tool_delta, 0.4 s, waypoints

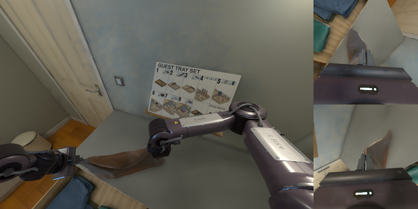R -9 558 275, -10 87 49, 28 50 -82, 4. L -379 555 187, -5 93 37, -22 -37 90, 3. Base. Head 0 43. Camera 1654, 0 68 73, 100 0 0

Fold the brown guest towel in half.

R500499499500500500496 L500500498500500500497 B500500500
